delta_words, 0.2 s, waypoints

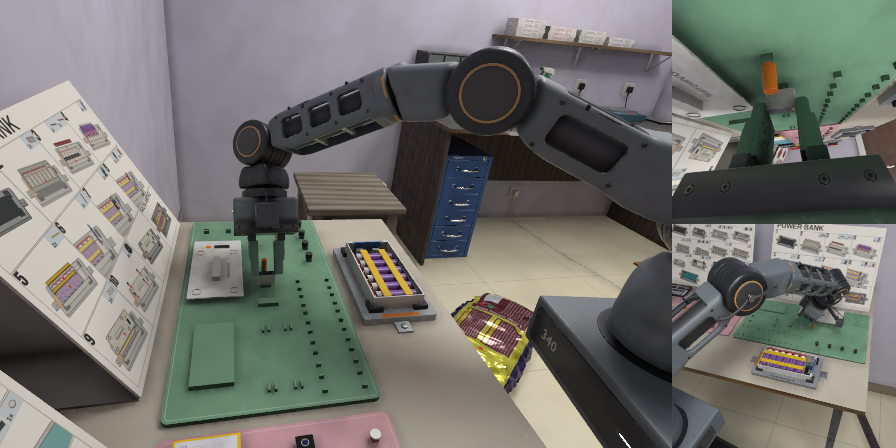R -74 348 540, 12 85 -52, 97 0 22, 25. Base. Camera 1192, 4 44 90, 100 -9 0

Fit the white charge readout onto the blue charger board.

R right 2 up 14 away 1 tipaway 0 close 25 B500500500
